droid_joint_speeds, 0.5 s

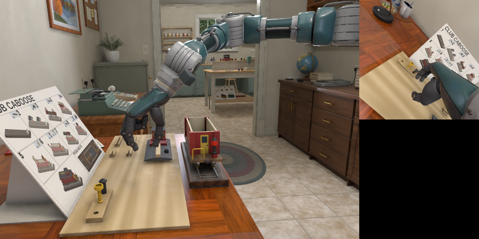R joints 94 47 -109 92 57 -55 62, 645 -201 148, -1 -6 -100, 100 -4 0, 35, tips 15 22 124, 24 72 126, 6 72 125, -10 41 66, -21 39 59. Torso joints 673. Base. Camera 749 438 358, -28 -93 -23, -95 30 -3

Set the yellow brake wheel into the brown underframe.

[-0.24, -0.52, 0.13, -1.11, 0.62, 0.41, -0.91, 0.63, 0.000, 0.000, 0.000, 0.000, 0.000, 0.000, 0.000, 0.000, 0.000, 0.000, 0.000, 0.000, 0.000, 0.000, 0.000, 0.004, 0.000, 0.000, 0.000]
